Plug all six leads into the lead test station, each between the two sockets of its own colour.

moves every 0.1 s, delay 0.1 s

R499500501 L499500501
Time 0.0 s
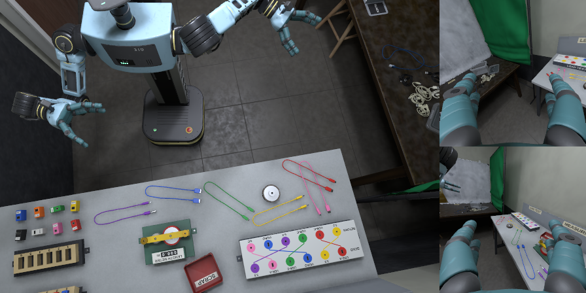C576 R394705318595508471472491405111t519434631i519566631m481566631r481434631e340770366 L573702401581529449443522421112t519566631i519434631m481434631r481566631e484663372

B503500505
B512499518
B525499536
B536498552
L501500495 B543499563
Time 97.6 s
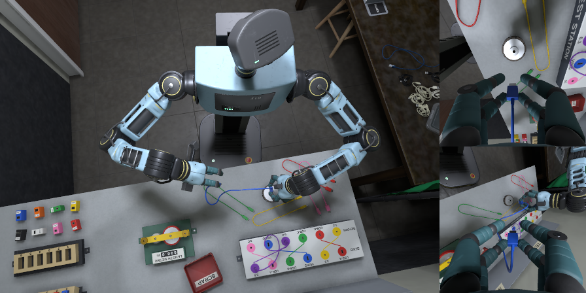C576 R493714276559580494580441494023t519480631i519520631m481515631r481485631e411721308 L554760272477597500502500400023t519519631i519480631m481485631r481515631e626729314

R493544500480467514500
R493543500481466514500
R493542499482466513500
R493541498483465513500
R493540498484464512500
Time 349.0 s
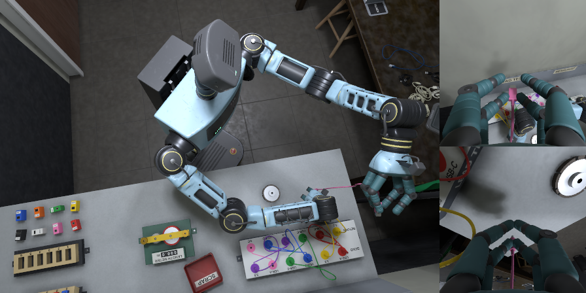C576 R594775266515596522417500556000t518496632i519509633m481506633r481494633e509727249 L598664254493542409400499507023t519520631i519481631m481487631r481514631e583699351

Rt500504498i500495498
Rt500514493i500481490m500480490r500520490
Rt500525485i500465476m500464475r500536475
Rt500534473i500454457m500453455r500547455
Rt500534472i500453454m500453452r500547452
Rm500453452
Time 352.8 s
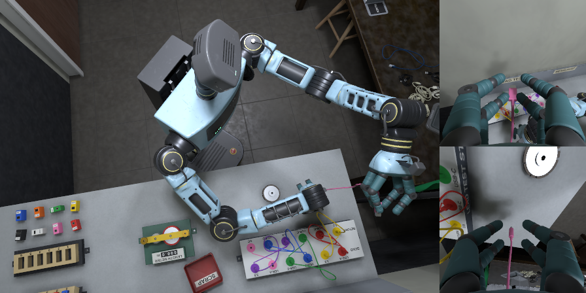C576 R586764268525597509465501593030t518477631i519523631m481522631r481477631e501729242 L597664254493542409400499507023t519520631i519481631m481487631r481514631e583699351

R492488504500519500500
R495493502
hold
hold
R499499501
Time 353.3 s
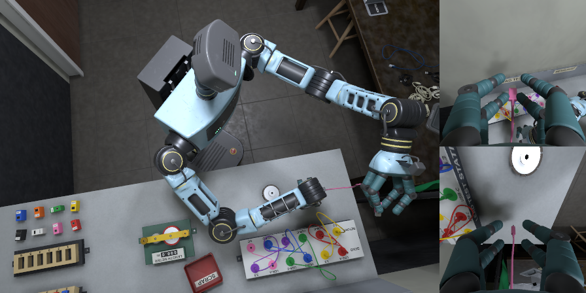C576 R585761269526597504481501598030t518477631i519523631m481522631r481477631e501728241 L597664254493542409400499507023t519520631i519481631m481487631r481514631e583699351

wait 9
R504507499500490500500
R509513497500479500500
R513519496500469500500
R515521495500466500500
R516522495500465500500
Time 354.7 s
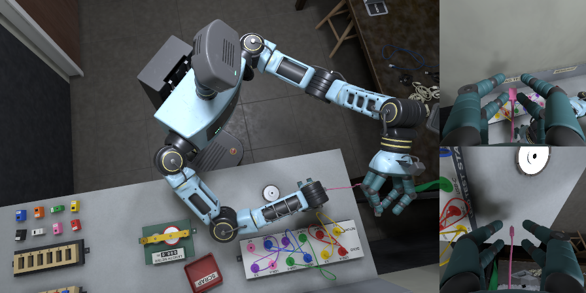C576 R588765268523597510460500591030t518477631i519523631m481522631r481477631e503728242 L597664254493542409400499507023t519520631i519481631m481487631r481514631e583699351

R517522495500464499500
R517521496500464499500
R516520497500466499500
R512514498500475499500
hold
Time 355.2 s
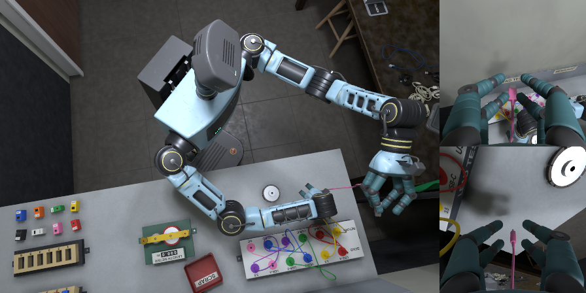C576 R594774266516597521422499562030t518477631i519523631m481522631r481477631e510726249 L597664254493542409400499507023t519520631i519481631m481487631r481514631e583699351

hold
hold
hold
hold
R498500503t500505500i500495500m500496500r500504500
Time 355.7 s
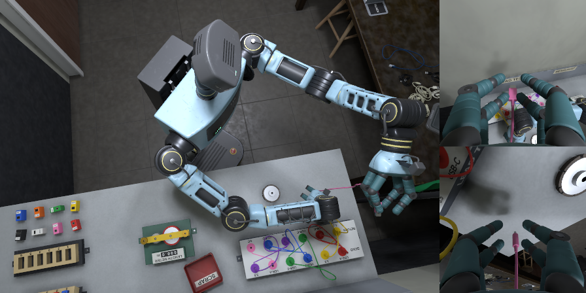C576 R596775266515597522417500556030t518477631i519523631m481522631r481477631e511726250 L597664254493542409400499507023t519520631i519481631m481487631r481514631e583699351

R496500505
Ri500495500m500496500r500504500
R497499503t500501500i500499500m500500501r500501500
Rt500507498i500489496m500489497r500511497
Rt500502500i500498500m500498500r500503500
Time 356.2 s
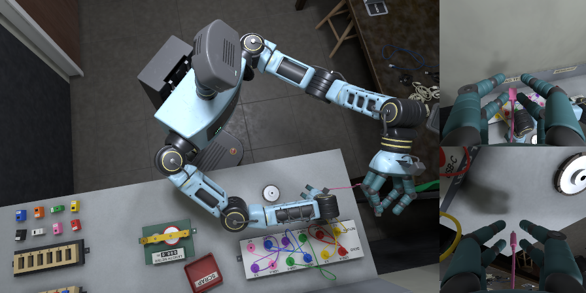C576 R595775267515597522417500556018t518483631i519517631m481518631r481482630e510726250 L597664254493542409400499507023t519520631i519481631m481487631r481514631e583699351

Rt500507498i500488496m500489496r500511497
Rt500499501i500502501m500501501r500499501
Rt500498501i500503501m500503501r500497501
Ri500506502m500505502r500495502
Rm500503501r500497501
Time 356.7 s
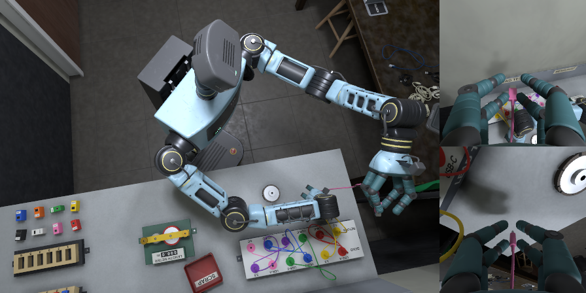C576 R595775267515597522417500556014t518484631i519515630m481516631r481485631e510726250 L597664254493542409400499507023t519520631i519481631m481487631r481514631e583699351

Rt500504500i500497501m500496501r500504501
Rr500505500
Rt500505500i500496500m500495500r500505500
Rt500505500i500495500m500494500r500506500
Rt500505500i500495500m500499499r500501499
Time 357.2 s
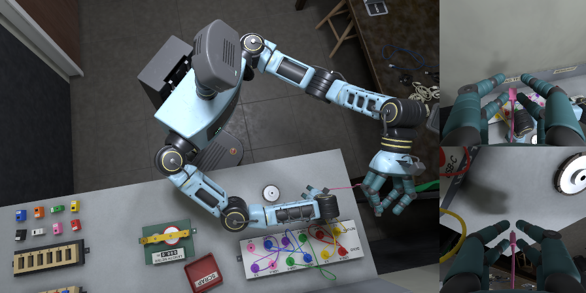C576 R595775267515597522417500556006t518489631i519512631m481513632r481487632e510726250 L598664254493542409400499507023t519520631i519481631m481487631r481514631e583699351

Rt500505500i500495500r500500499
Rt500505500i500495500
Rt500505500i500495500
Rt500505500i500494500
Rt500506499i500493499
Rt500503499i500496498m500498500r500502500
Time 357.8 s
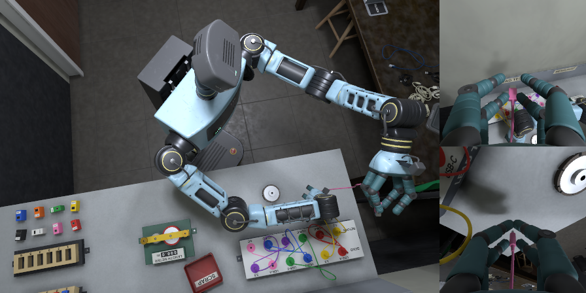C576 R595775267515597522417500556000t518495632i519507633m481513631r481487631e510726250 L598664254493542409400499507023t519520631i519481631m481487631r481514631e583699351

Rt500512494i500482491m500485494r500516494
Rt500523486i500466477m500468482r500532482
Rt500532475i500455459m500457465r500543465
Rt500521485i500464472m500469481r500531481
Rt500491499i500499496m500485492r500516492
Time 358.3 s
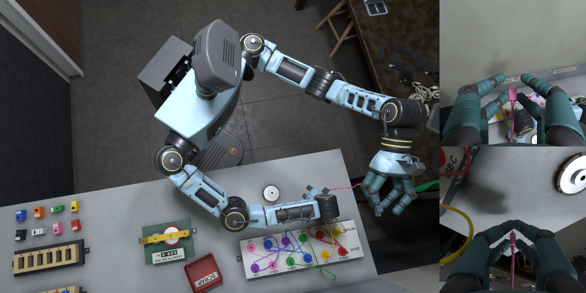C576 R595775267515597522417500556000t518498630i519507632m481511631r481489631e510726250 L598664254493542409400499507023t519520631i519481631m481487631r481514631e583699351

Rt500483501i500508499
Ri500509499
Ri500512501r500515492
Ri500509500
hold
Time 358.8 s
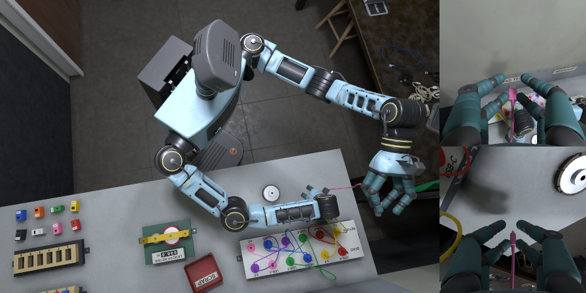C576 R595775267515597522417500556019t518481631i519516631m481511630r481489630e510726250 L598664254493542409400499507023t519520631i519481631m481487631r481514631e583699351

hold
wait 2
R496496501499500499500 L498501503501499502500
R492493501 L498503506502497504500
R486489500499501498500 L497507509504494508500
R478486499499502497500 L496512513505491511500
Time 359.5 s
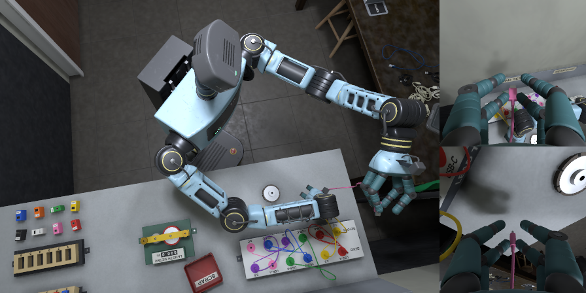C576 R594774267515597521417501556022t518481631i519519631m481511630r481489630e508727248 L598665255494543410400497505023t519520631i519481631m481487631r481514631e583699352

R467483499498503496500 L494523519507488516500
R455482498497503495500 L493534526510484521500
R442482497497504496500 L492545532512480525500
R432483497498504497500 L492552536513477527500e507538519
R425484497500504499500e439501467 L491557538514475528500
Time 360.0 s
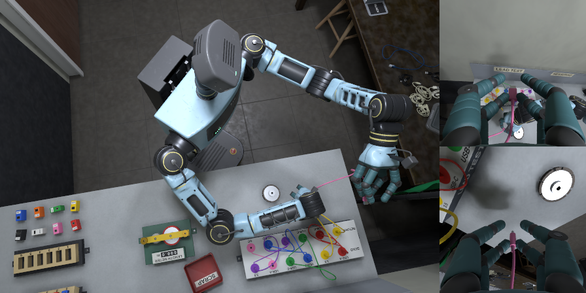C576 R579768266522596517420508559022t518481631i519519631m481511630r481489630e492730235 L596676264500552414405473484023t519520631i519481631m481487631r481514631e587710358

R424485497501504501500 L491559538514474528500
R426487497502504503500 L491560538514474528500
R432489497504504505500 L491561539515473528500
R443490498504504506500 L491560539515472527500e501528529
R455491498505503506500 L491560538515472527500e503520535
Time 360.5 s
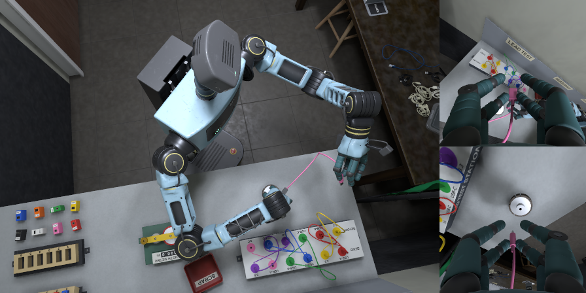C576 R551763265523596517424507564022t518481631i519519631m481511630r481489630e469728226 L593700279506567426433447447023t519520631i519481631m481487631r481514631e588725368

R471494499503502505500 L491558538515471526500e506510542
L491558538516471525500e506507542
L491556538516470524500e504504539
R498499501 L491555537516470523500e502503535
L490552535516469522500e501502532
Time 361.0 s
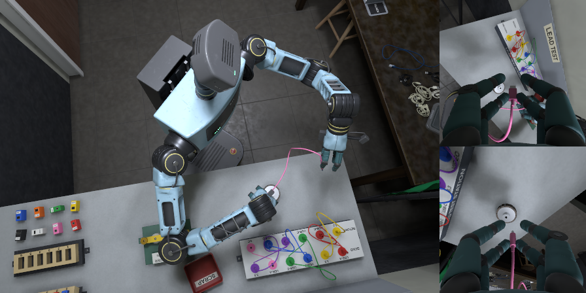C576 R542761264519596519425501566022t518481631i519519631m481511630r481489630e463727225 L590723294506582443480446419023t519520631i519481631m481487631r481514631e589728384

L489551534517469522500e500501529
L489548533517468521500e500498526
L489546533517468520500e499498523
L489544532517467518500e498501518
L489541530518467517500e500496516
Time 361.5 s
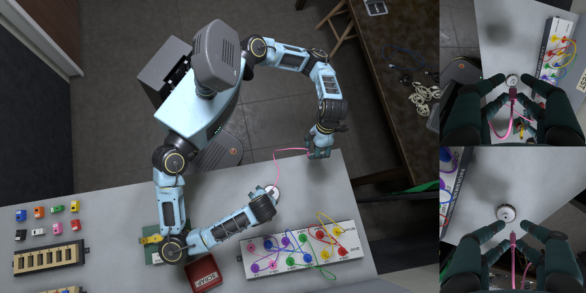C576 R542761264518596519425501566022t518481631i519519631m481511630r481489630e463726225 L586743307501594465530466411023t519520631i519481631m481487631r481514631e589728394

L490537527518468515500
L491532525517470513500
L492526520515474511500e500499505
L493520516512480508500e501495504
L495512510508487505500e502494503
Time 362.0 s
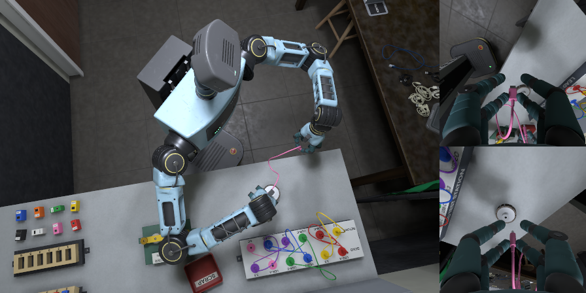C576 R542761264518596519425501566022t518481631i519519631m481511630r481489630e463727225 L582757317493599485569494427023t519520631i519481631m481487631r481514631e589728398

hold
hold
hold
hold
hold
hold
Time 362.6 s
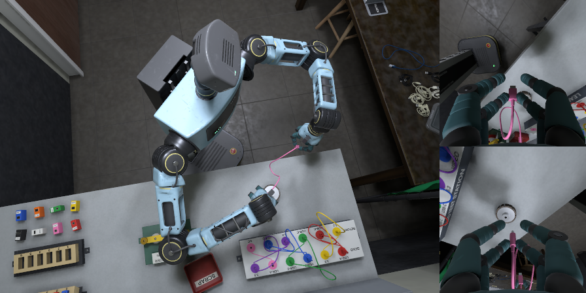C576 R542761264518596519425501566022t518481631i519519631m481511630r481489630e463727225 L581759319491599490574500433023t519520631i519481631m481487631r481514631e589727398

B500500499
B501500493
B504501482
B507501469
B510502456
B512502445
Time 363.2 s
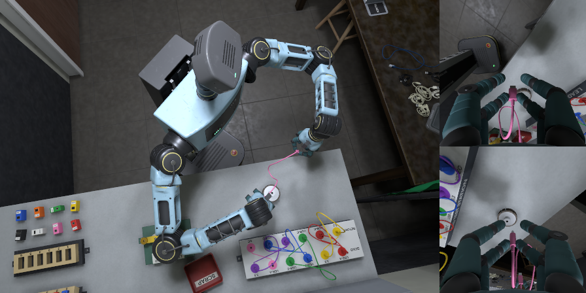C576 R537761258520596518431501572022t518481631i519519631m481511630r481489630e455727225 L581759310490599490569500427023t519520631i519481631m481487631r481514631e595727388

B514502436
B516501429
B517502424
B518502421
B518502421
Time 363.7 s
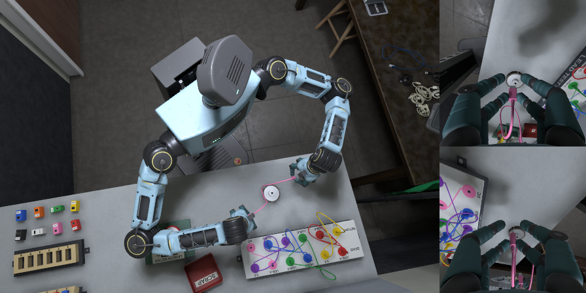C576 R519761241524596512452501588022t518481631i519519631m481511630r481489630e431727231 L574759280488599494547500412023t519520631i519481631m481487631r481514631e609727352

B517502423
B516502428
B514502435
B512501444
B510501454
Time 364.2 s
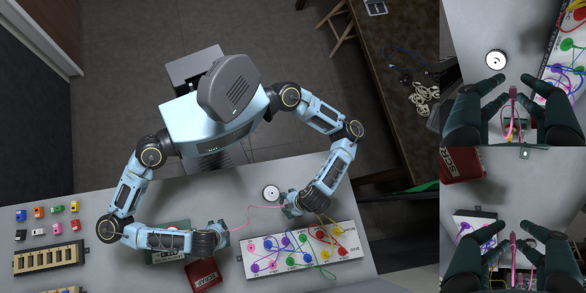C576 R497761230526596506475501597022t518481631i519519631m481511630r481489630e410727242 L561760254486599497524500403023t519520631i519481631m481487631r481514631e612727315

B508501465
B505501478
hold
hold
B500500500
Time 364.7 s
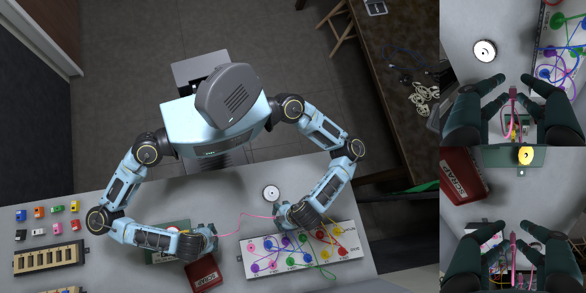C576 R491761228526596504482501598022t518481631i519519631m481511630r481489630e405727246 L556759247486599498517500401023t519520631i519481631m481487631r481514631e611727304

hold
hold
hold
hold
hold
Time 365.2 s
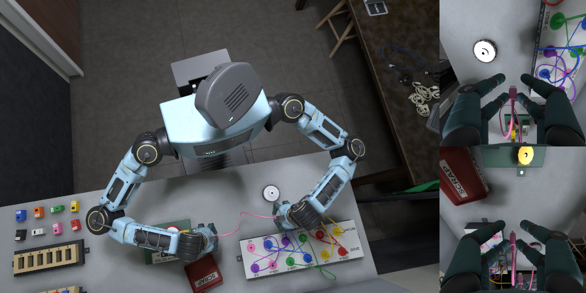C576 R491761228526596504482501598022t518481631i519519631m481511630r481489630e405727246 L556760247486599498517500401023t519520631i519481631m481487631r481514631e611727304

hold
R513501502501500499500 L501494488500500501500
R528502504 L502489474499499503500
R548503505501501498500 L503486453499499504500
R562504507 L504489438499499505500
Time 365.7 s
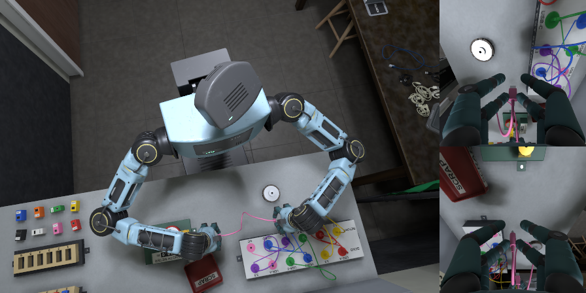C576 R498761229527596505482500598022t518481631i519519631m481511630r481489630e411729243 L556757240484599498517500402023t519520631i519481631m481487631r481514631e609726300

R570504507500500499500 L505494426
R570504509 L505501421
R561503508499499501500 L504510420499500500500
R548502507498499501500 L504520422499500498500
R530501505 L503535430499500496500
